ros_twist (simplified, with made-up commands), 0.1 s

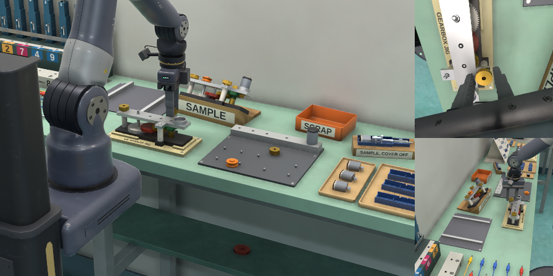R 417 -38 81, 0 0 -100, 97 23 0, 33. Base. Camera -1055 -851 782, 82 39 -42, 44 -90 1

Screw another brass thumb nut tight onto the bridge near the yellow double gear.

twist: {linear: {x: -0.003, y: 0.003, z: 0.000}, angular: {x: 0.00, y: 0.00, z: 2.01}}
gripper: {position: 0.033}
cmd_vel: {linear: {x: 0.000, y: 0.000}, angular: {z: 0.00}}
